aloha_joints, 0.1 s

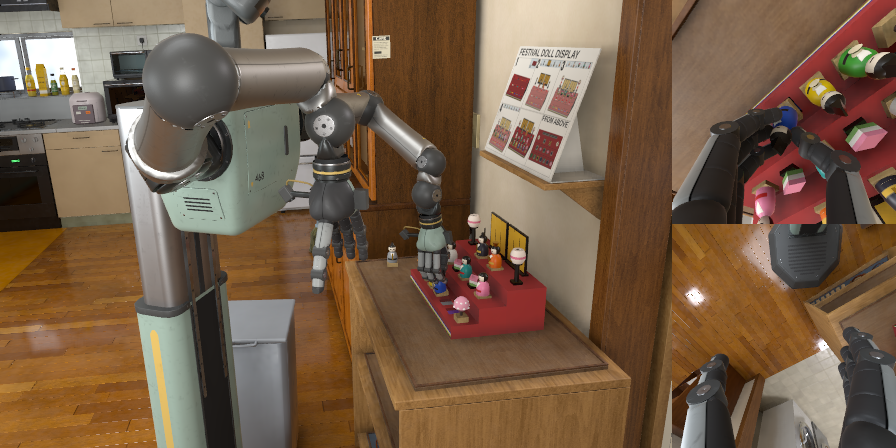R joints 121 48 -95 144 -84 27 97, 337 -186 369, 0 0 -100, 0 100 0, 126, tips 0 -75 145, 23 74 147, 0 74 147, -23 74 147. L joints 77 83 -106 118 -62 -23 15, 381 444 104, 13 10 -99, 28 95 13, 17, tips 0 15 145, 23 -11 145, 0 -19 147, -23 -11 145. Torso joints 781. Base. Camera 675 -1021 727, -35 88 -30, 93 36 -4
[1.346, 1.445, -1.842, 2.068, -1.080, -0.407, 0.255, 0.13, 0.000, 0.015, 0.145, 0.023, -0.011, 0.145, 0.000, -0.019, 0.147, -0.023, -0.011, 0.145, 2.116, 0.835, -1.654, 2.517, -1.459, 0.473, 1.693, 1.00, 0.000, -0.075, 0.145, 0.023, 0.074, 0.147, 0.000, 0.074, 0.147, -0.023, 0.074, 0.147, 0.781, 0.000, 0.000, 0.000]

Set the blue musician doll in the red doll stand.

[1.339, 1.475, -1.834, 2.018, -1.034, -0.303, 0.178, 0.02, 0.000, 0.011, 0.143, 0.023, -0.011, 0.145, 0.000, -0.012, 0.145, -0.023, -0.011, 0.145, 2.116, 0.835, -1.654, 2.517, -1.459, 0.473, 1.693, 1.00, 0.000, -0.075, 0.145, 0.023, 0.074, 0.147, 0.000, 0.074, 0.147, -0.023, 0.074, 0.147, 0.781, 0.000, 0.000, 0.000]
